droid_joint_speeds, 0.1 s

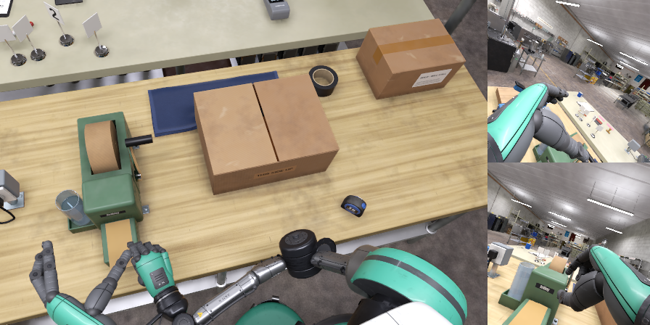R joints 40 3 -73 90 -48 -93 97, 522 59 233, 78 -8 -62, 55 -40 74, 18, tips 15 23 124, 15 69 125, 6 43 74, -10 40 66, -21 39 59. L joints 48 24 -11 137 23 -92 95, 464 121 586, 63 -72 -29, -77 -61 -18, 96, tips 15 12 123, 21 -106 124, 4 -106 125, -13 -107 122, -28 -104 102. Torso joints 423. Camera 219 106 1202, 24 -39 -89, -77 -64 7

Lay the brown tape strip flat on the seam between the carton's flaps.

[-0.03, -0.40, -0.38, -0.78, -0.06, 0.01, 0.60, 0.83, -0.009, -0.042, 0.011, -0.004, 0.051, 0.011, 0.000, 0.000, 0.000, 0.000, 0.000, 0.000, 0.000, 0.000, 0.000, 0.02, 0.00, 0.00, -0.01, 0.00, -0.01, 0.00, 0.00, 0.000, 0.000, 0.000, 0.000, 0.000, 0.000, 0.000, 0.000, 0.000, 0.000, 0.000, 0.000, 0.000, 0.000, 0.000, -0.005]
